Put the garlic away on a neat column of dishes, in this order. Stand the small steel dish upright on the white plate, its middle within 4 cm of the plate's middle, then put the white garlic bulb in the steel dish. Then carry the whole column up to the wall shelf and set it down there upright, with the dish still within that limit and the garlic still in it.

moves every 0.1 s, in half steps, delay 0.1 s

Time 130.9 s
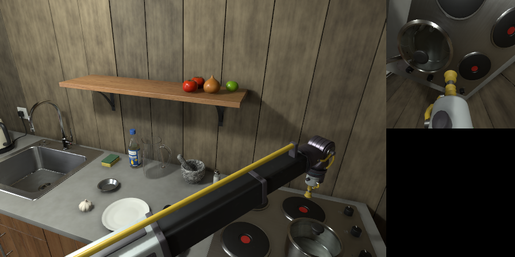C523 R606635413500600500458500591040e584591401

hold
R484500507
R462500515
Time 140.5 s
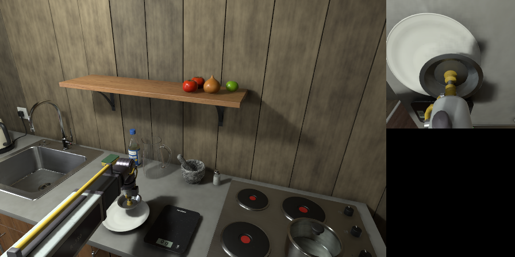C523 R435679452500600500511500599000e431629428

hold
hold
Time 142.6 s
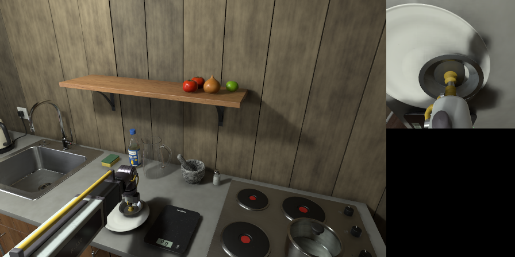C523 R436688453500600500511500599040e432636428

R497450500
R490430501
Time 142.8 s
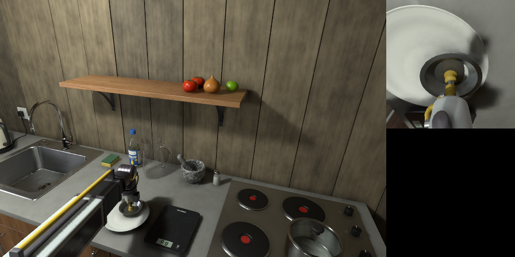C523 R436686453500600500511500599040e432634428

R475428503
R442444504
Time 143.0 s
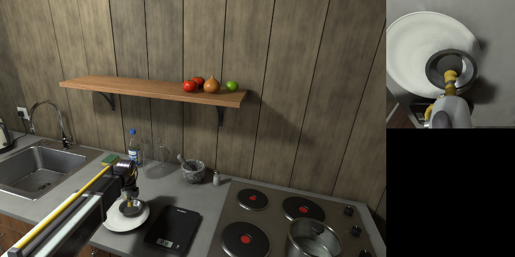C523 R435679453500600500511500599040e431629428

R415468505
R398484505
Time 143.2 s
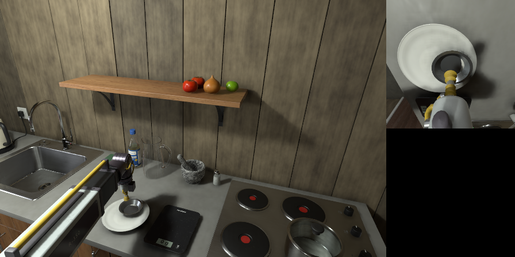C523 R430673453500600500511500599040e427623428

R394490507
R391490507
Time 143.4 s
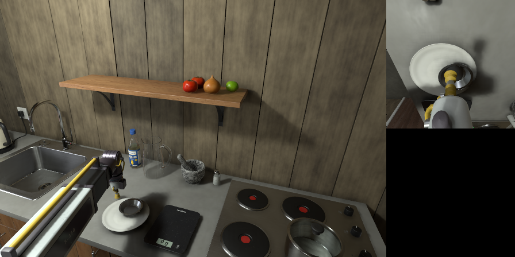C523 R420671454500600500511500599040e418622429

R395492508
R397494507
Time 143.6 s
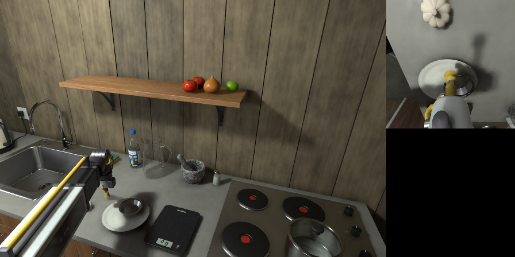C523 R408670455501600500511500599040e409621430

R404498505
R418504505
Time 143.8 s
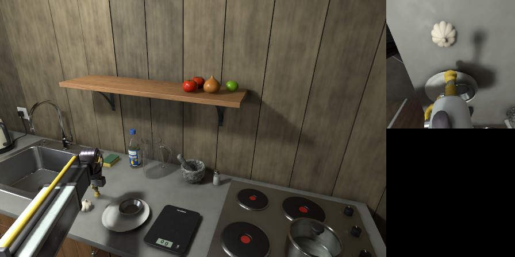C523 R398669455501600500511500599040e399620430

R439508504
R469504503
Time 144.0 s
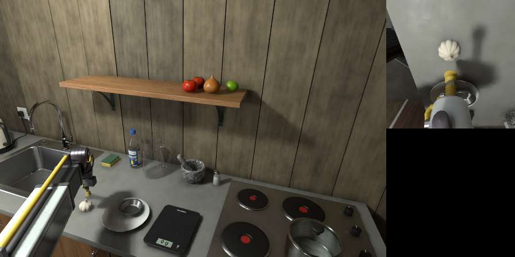C523 R389669456501600500511500599040e392620431

hold
hold
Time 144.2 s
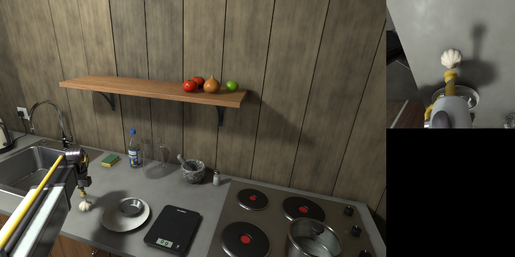C523 R384670456501600500511500599040e389621432

hold
R500520500500500500460
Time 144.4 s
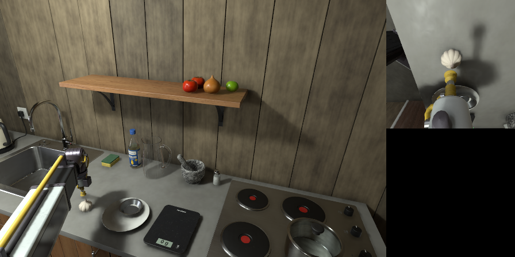C523 R385670456500600500511500599040e389621432

R501538501
R501540501
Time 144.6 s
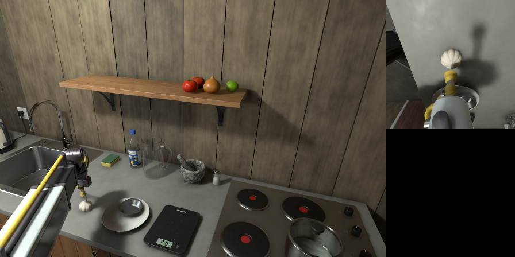C523 R385671456500600500511500599040e389622432

R500530500
R500524500
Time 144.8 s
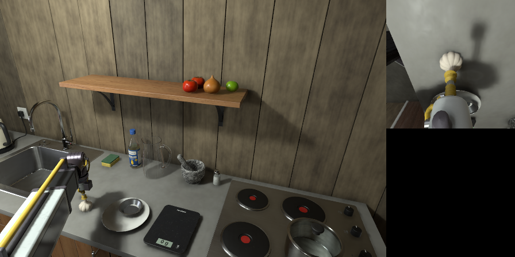C523 R385676456500600500511500599000e389626432

R500522500
hold
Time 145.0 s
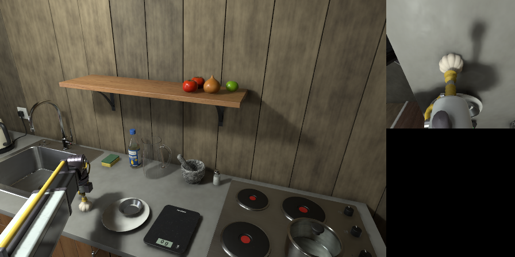C523 R385678456500600500511500599000e389628432

hold
R500490500
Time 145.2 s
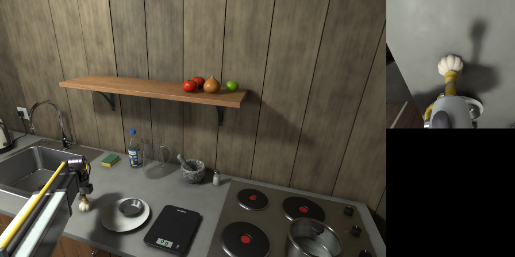C523 R385680456500600500511500599000e389629432

R500476500
R500460500
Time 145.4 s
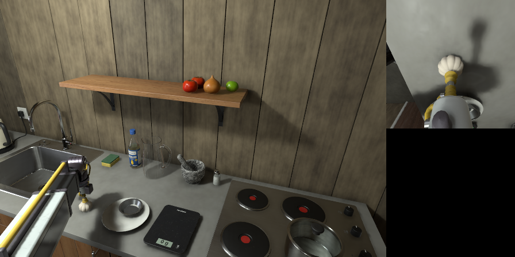C523 R385679456500600500511500599000e389629432

R500452500
R500452500
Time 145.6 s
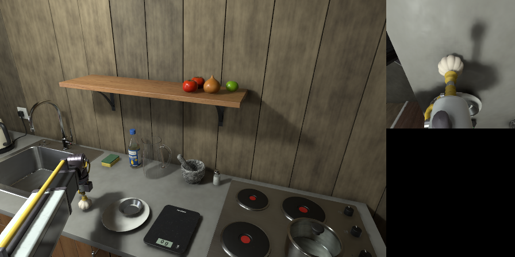C523 R385675456500600500511500599000e389625432

R500458500
R500474500
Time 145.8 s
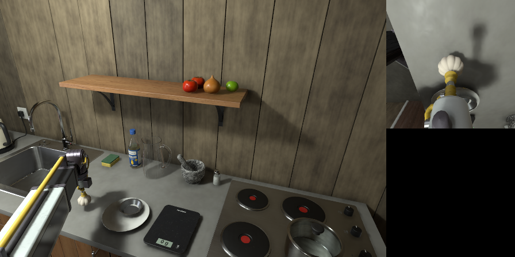C523 R385670456500600500511500599000e389621432

R500490500
hold
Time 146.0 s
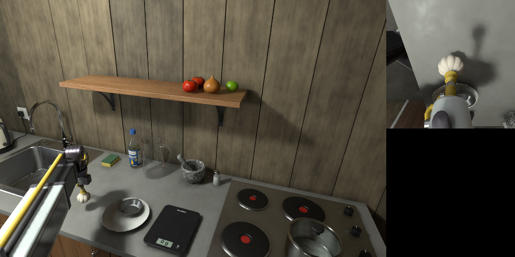C523 R385667456500600500511500599000e389619432

hold
R523498497
R548498495
